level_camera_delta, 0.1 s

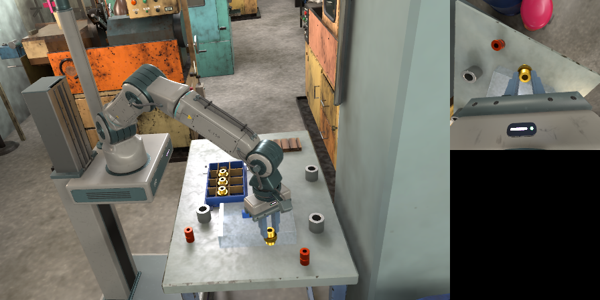R 41 687 706, 0 100 0, -88 0 -47, 25. Base. Camera 796, -6 52 85, 99 11 0

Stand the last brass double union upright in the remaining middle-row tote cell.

R486472547500500500493 B500500500
